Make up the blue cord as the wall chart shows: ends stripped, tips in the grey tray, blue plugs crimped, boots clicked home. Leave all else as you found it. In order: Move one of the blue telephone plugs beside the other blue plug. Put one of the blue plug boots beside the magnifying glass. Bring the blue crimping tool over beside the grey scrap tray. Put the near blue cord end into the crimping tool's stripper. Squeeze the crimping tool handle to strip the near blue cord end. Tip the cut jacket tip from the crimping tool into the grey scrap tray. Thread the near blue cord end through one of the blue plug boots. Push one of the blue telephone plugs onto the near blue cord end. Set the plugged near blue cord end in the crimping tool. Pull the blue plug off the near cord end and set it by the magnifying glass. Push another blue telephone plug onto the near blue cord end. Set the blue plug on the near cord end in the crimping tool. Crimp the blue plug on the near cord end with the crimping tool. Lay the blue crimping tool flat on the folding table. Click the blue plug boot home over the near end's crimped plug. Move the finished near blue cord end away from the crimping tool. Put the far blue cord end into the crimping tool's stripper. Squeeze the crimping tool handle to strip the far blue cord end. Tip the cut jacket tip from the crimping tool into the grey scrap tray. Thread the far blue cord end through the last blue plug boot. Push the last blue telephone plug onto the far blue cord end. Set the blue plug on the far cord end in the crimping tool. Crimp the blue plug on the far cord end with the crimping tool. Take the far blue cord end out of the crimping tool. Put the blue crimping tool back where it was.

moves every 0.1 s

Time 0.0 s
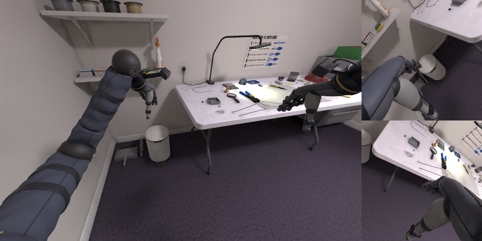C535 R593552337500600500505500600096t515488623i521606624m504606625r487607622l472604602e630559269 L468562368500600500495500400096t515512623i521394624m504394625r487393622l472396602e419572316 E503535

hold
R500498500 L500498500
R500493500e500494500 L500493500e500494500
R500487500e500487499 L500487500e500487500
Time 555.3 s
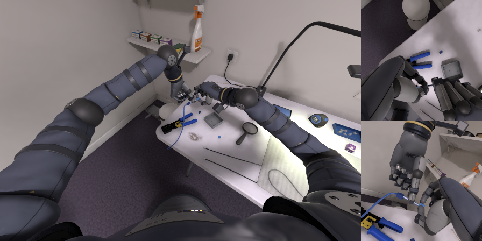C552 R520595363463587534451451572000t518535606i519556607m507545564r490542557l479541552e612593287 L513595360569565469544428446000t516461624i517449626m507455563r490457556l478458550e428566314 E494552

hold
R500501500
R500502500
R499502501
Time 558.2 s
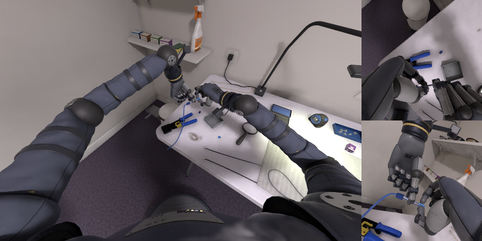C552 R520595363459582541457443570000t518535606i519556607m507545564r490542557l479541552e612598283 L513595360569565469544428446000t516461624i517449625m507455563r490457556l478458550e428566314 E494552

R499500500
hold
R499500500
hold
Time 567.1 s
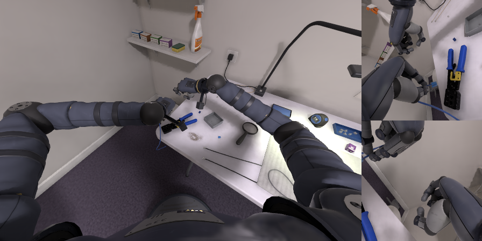C552 R500606381484589542410470530005t518532606i518562607m507543574r490540566l478539560e594587309 L483609350482593531456520412000t515461624i517449625m507455563r490457556l478458550e401562304 E494552

R484515504499492495500 L495513496511510511500
R485517503500492495500 L495513496511510512500
R486517503500493496500 L496513496511510512500
R486518502500493496500 L496514496510511511500
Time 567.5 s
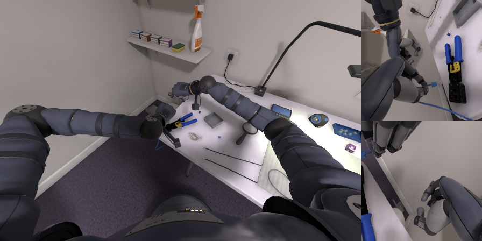C552 R494614383486591540405476520005t518532606i518562607m507543574r490540566l478539560e587587312 L481614349472582549440525424000t515461624i517449625m507455563r490457556l478458550e400564303 E494552

R487519502500493496500 L496514496510511511500
R488520501499492495500 L496514497511510511500e500503499
R489520500499492495500 L497515497511510511500
R491520500500493496500 L498515498511511512500
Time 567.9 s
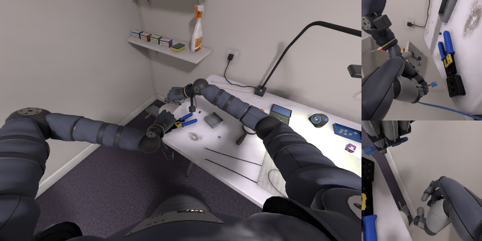C552 R489623383488592537402484508005t518532606i518562607m507543574r490540566l478539560e580588315 L480620348469568566424524439000t515461624i517449625m507455563r490457556l478458550e399565303 E494552

R492521499500493496500 L498515498511511512500
R492521498499492496500 L498514498511510511500
R494522497499492495500 L499515497510510511500
R496521497500493496500 L499515498509510511500e503503501
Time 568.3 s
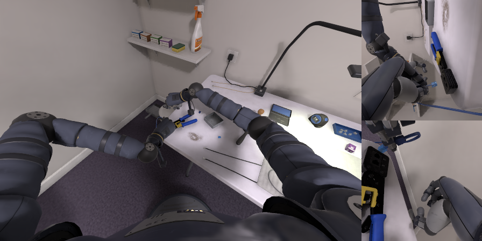C552 R486632382490593535401490497005t518532606i518562607m507543574r490540566l478539560e574589316 L479626348470551581412518456000t515461624i517449625m507455563r490457556l478458550e400569302 E494552

R497512498500496498500 L500509499506506507500
hold
R500500500
hold
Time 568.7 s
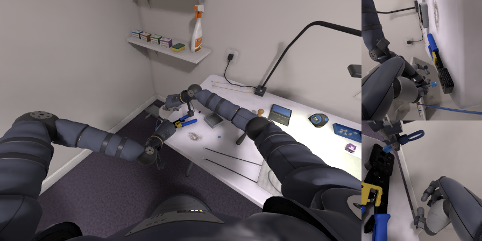C552 R486634382490593535401491495005t518532606i518562607m507543574r490540566l478539560e572590316 L479627348471546584410516459000t515461624i517449625m507455563r490457556l478458550e400569302 E494552

hold
hold
hold
hold
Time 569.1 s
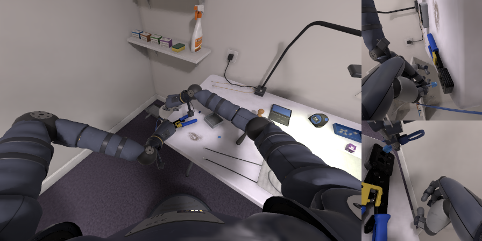C552 R486634382490593535401491495005t518532606i518562607m507543574r490540566l478539560e572590316 L479627348471546584410516459000t515461624i517449625m507455563r490457556l478458550e400569302 E494552

hold
hold
hold
hold
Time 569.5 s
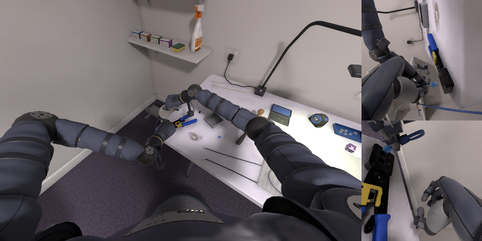C552 R486634382490593535401491495005t518532606i518562607m507543574r490540566l478539560e572590316 L479627348471546584410516459000t515461624i517449625m507455563r490457556l478458550e400569302 E494552

hold
hold
hold
hold
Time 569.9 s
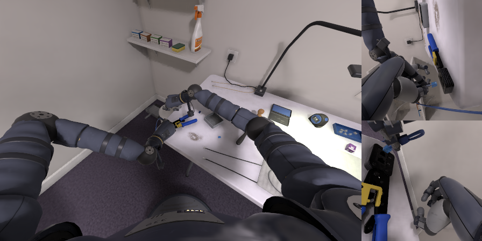C552 R486634382490593535401491495005t518532606i518562607m507543574r490540566l478539560e572590316 L479627348471546584410516459000t515461624i517449625m507455563r490457556l478458550e400569302 E494552

hold
hold
hold
hold
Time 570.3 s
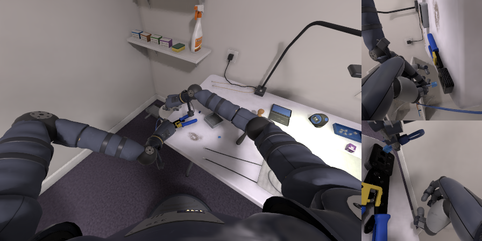C552 R486634382490593535401491495005t518532606i518562607m507543574r490540566l478539560e572590316 L479627348471546584410516459000t515461624i517449625m507455563r490457556l478458550e400569302 E494552

hold
hold
hold
Lt503492498i502511496
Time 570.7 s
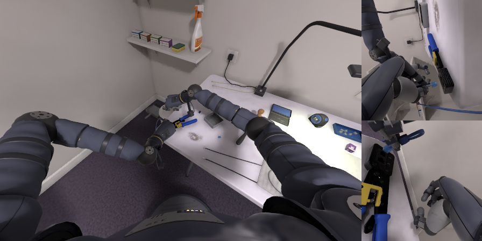C552 R486634382490593535401491495005t518532606i518562607m507543574r490540566l478539560e572590316 L479627348471546584410516459000t515461624i517449625m507455563r490457556l478458550e400569302 E494552

hold
hold
hold
Lt501490497
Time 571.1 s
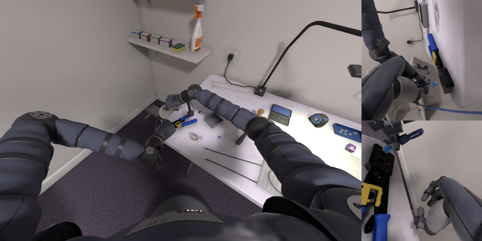C552 R486634382490593535401491495005t518532606i518562607m507543574r490540566l478539560e572590316 L479627348471546584410516459000t516462624i517449625m507455563r490457556l478458550e400569302 E494552

hold
hold
hold
hold
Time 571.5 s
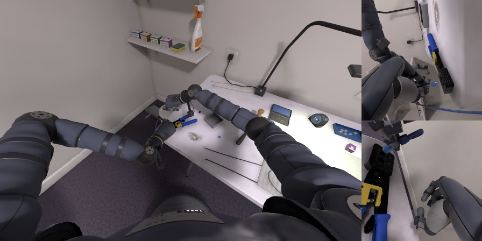C552 R486634382490593535401491495005t518532606i518562607m507543574r490540566l478539560e572590316 L479627348471546584410516459000t516462624i517449625m507455563r490457556l478458550e400569302 E494552

hold
hold
hold
hold
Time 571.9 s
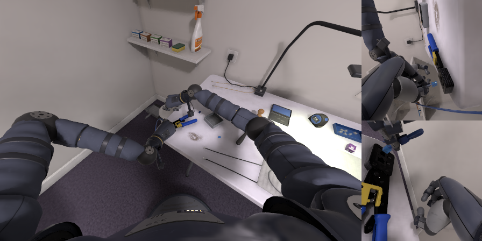C552 R486634382490593535401491495005t518532606i518562607m507543574r490540566l478539560e572590316 L479627348471546584410516459000t516462624i517449625m507455563r490457556l478458550e400569302 E494552

hold
hold
hold
hold
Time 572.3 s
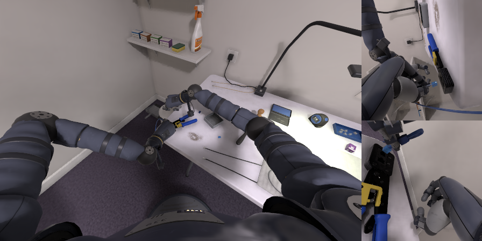C552 R486634382490593535401491495005t518532606i518562607m507543574r490540566l478539560e572590316 L479627348471546584410516459000t516462624i517449625m507455563r490457556l478458550e400569302 E494552

hold
hold
hold
hold
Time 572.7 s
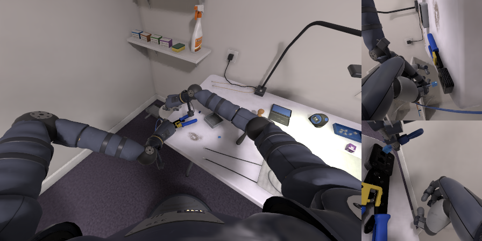C552 R486634382490593535401491495005t518532606i518562607m507543574r490540566l478539560e572590316 L479627348471546584410516459000t516462624i517449625m507455563r490457556l478458550e400569302 E494552

hold
hold
hold
hold
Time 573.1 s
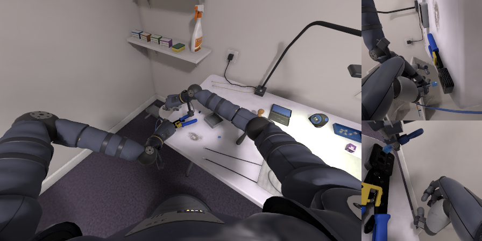C552 R486634382490593535401491495005t518532606i518562607m507543574r490540566l478539560e572590316 L479627348471546584410516459000t516462624i517449625m507455563r490457556l478458550e400569302 E494552

hold
hold
hold
hold
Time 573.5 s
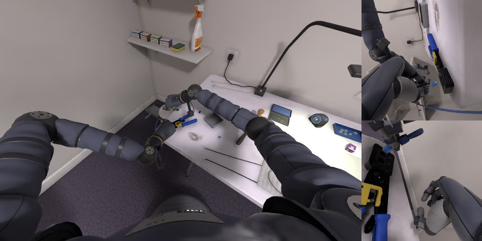C552 R486634382490593535401491495005t518532606i518562607m507543574r490540566l478539560e572590316 L479627348471546584410516459000t516462624i517449625m507455563r490457556l478458550e400569302 E494552

hold
hold
hold
hold
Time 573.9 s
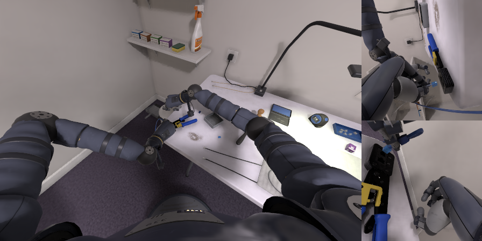C552 R486634382490593535401491495005t518532606i518562607m507543574r490540566l478539560e572590316 L479627348471546584410516459000t516462624i517449625m507455563r490457556l478458550e400569302 E494552

hold
hold
hold
hold
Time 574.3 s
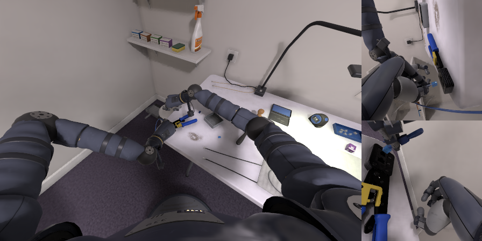C552 R486634382490593535401491495005t518532606i518562607m507543574r490540566l478539560e572590316 L479627348471546584410516459000t516462624i517449625m507455563r490457556l478458550e400569302 E494552

hold
hold
hold
Li501509497
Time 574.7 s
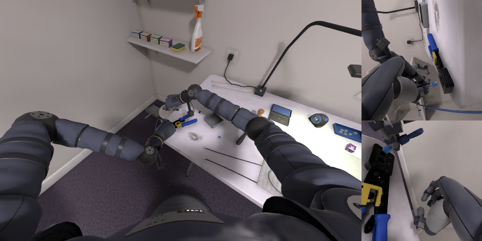C552 R486634382490593535401491495005t518532606i518562607m507543574r490540566l478539560e572590316 L479627348471546584410516459000t516462624i517449625m507455563r490457556l478458550e400569302 E494552

hold
L500501500500500503500
L500502501499500507500
L501503502498500510500
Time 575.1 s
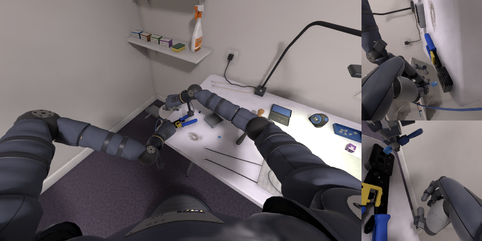C552 R486634382490593535401491495005t518532606i518562607m507543574r490540566l478539560e572590316 L479627348468545583409512459000t516462624i517449625m507455563r490457556l478458550e402568303 E494552

L502504501498500510500
L502504501498500510500
L501503501498500510500
L500502500499500506500
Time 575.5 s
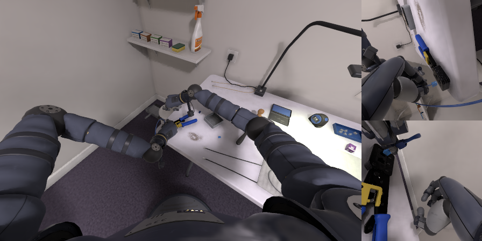C552 R486634382490593535401491495005t518532606i518562607m507543574r490540566l478539560e572590316 L479629349461542582409495459000t516462624i517449625m507455563r490457556l478458550e406566306 E494552

L500502500
L500503500
L500503499e503498502
Le503497502
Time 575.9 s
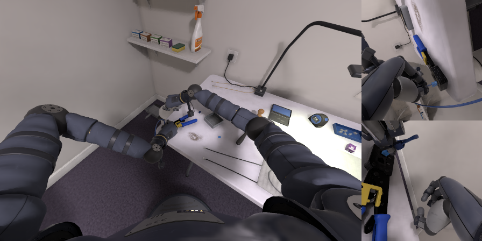C552 R486634382490593535401491495005t518532606i518562607m507543574r490540566l478539560e572590316 L479630349461542582409495459000t516462624i517449625m507455563r490457556l478458550e407566307 E494552

hold
hold
hold
hold
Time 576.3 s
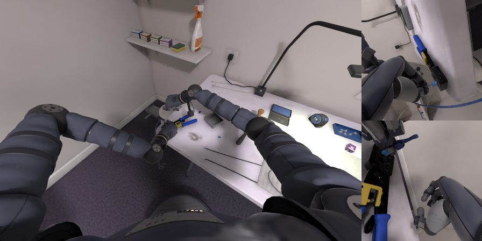C552 R486635382490593535401491495005t518532606i518562607m507543574r490540566l478539560e572590316 L479630349461542582409495459000t516462624i517449625m507455563r490457556l478458550e407566307 E494552

hold
hold
hold
hold
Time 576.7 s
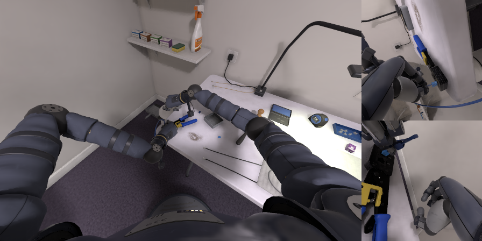C552 R486635382490593535401491495005t518532606i518562607m507543574r490540566l478539560e572590316 L479630349461542582409495459000t516462624i517449625m507455563r490457556l478458550e407566307 E494552

hold
hold
hold
hold
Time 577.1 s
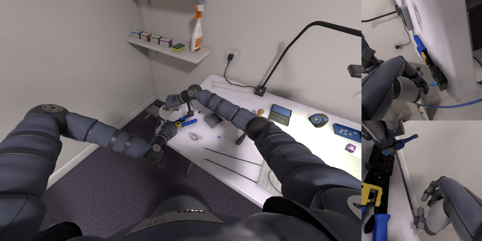C552 R486635382490593535401491495005t518532606i518562607m507543574r490540566l478539560e572590316 L479630349461542582409495459000t516462624i517449625m507455563r490457556l478458550e407566307 E494552

Lt501490496
hold
hold
hold
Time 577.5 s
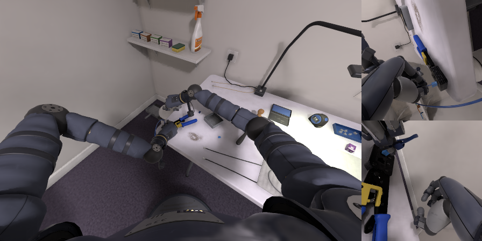C552 R486635382490593535401491495005t518532606i518562607m507543574r490540566l478539560e572590316 L479630349461542582409495459000t515462624i517449625m507455563r490457556l478458550e407566307 E494552

hold
hold
hold
hold
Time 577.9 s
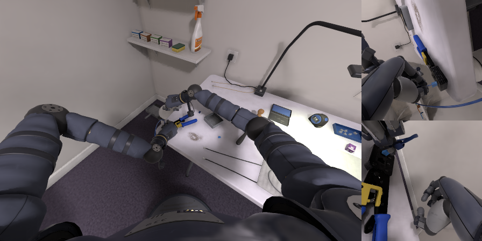C552 R486635382490593535401491495005t518532606i518562607m507543574r490540566l478539560e572590316 L479630349461542582409495459000t515462624i517449625m507455563r490457556l478458550e407566307 E494552

hold
hold
hold
hold
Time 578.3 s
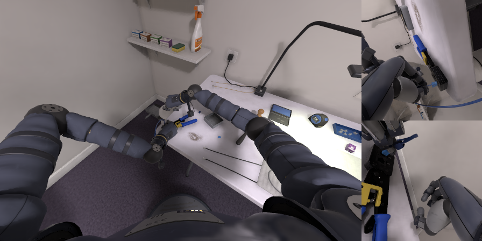C552 R486635382490593535401491495005t518532606i518562607m507543574r490540566l478539560e572590316 L479630349461542582409495459000t515462624i517449625m507455563r490457556l478458550e407566307 E494552

hold
hold
hold
hold
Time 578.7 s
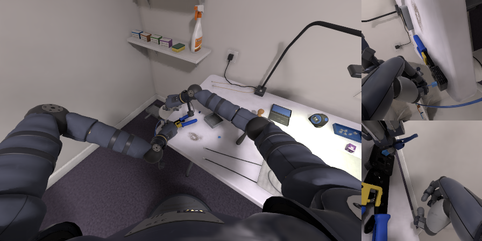C552 R486635382490593535401491495005t518532606i518562607m507543574r490540566l478539560e572590316 L479630349461542582409495459000t515462624i517449625m507455563r490457556l478458550e407566307 E494552

hold
hold
hold
hold
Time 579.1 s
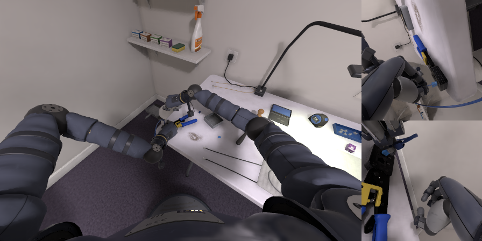C552 R486635382490593535401491495005t518532606i518562607m507543574r490540566l478539560e572590316 L479630349461542582409495459000t515462624i517449625m507455563r490457556l478458550e407566307 E494552

hold
hold
hold
hold
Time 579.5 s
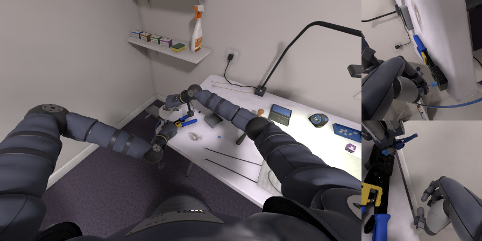C552 R486635382490593535401491495005t518532606i518562607m507543574r490540566l478539560e572590316 L479630349461542582409495459000t515462624i517449625m507455563r490457556l478458550e407566307 E494552

hold
hold
hold
hold
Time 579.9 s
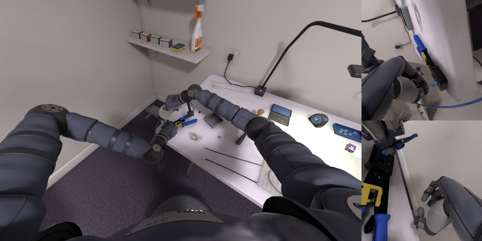C552 R486635382490593535401491495005t518532606i518562607m507543574r490540566l478539560e572590316 L479630349461542582409495459000t515462624i517449625m507455563r490457556l478458550e407566307 E494552

hold
hold
hold
hold
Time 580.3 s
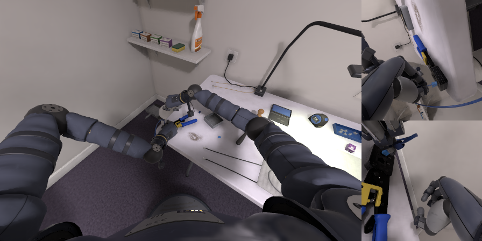C552 R486635382490593535401491495005t518532606i518562607m507543574r490540566l478539560e572590316 L479630349461542582409495459000t515462624i517449625m507455563r490457556l478458550e407566307 E494552

hold
hold
hold
hold
